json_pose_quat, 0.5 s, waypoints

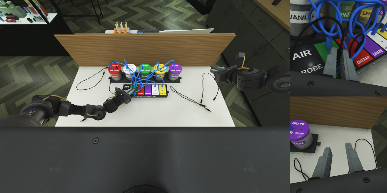R 515 -419 268, 80 0 -60, 19 -95 25, 28. L 496 100 66, 75 -57 -32, -61 -80 0, 9. Base. Head 0 63. Camera 111 0 706, 46 0 -89, 0 -100 0
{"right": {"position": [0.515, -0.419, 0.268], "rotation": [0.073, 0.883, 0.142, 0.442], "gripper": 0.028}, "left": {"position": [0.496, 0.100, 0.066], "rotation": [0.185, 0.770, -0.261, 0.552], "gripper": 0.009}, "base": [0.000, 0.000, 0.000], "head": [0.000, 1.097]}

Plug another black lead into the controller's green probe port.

{"right": {"position": [0.517, -0.419, 0.268], "rotation": [0.073, 0.883, 0.142, 0.441]}, "left": {"position": [0.496, 0.100, 0.048], "rotation": [0.181, 0.775, -0.265, 0.544], "gripper": 0.000}}
